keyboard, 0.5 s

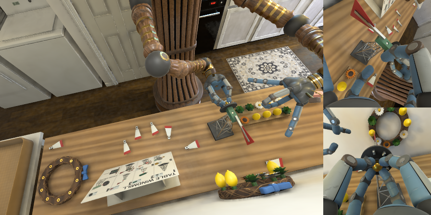R 278 717 391, 26 1 -96, -48 87 -12, 20, tips 0 -20 178, 20 0 178, 1 20 179, -19 0 178. L 413 642 321, -74 64 -20, -62 -77 -17, 30, tips 0 24 163, 146 0 158, 0 -25 163, -146 0 157. Base. Camera 1754, -8 88 46, 100 9 0

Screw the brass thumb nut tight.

R> i15 e1 l53 x15 L> x1
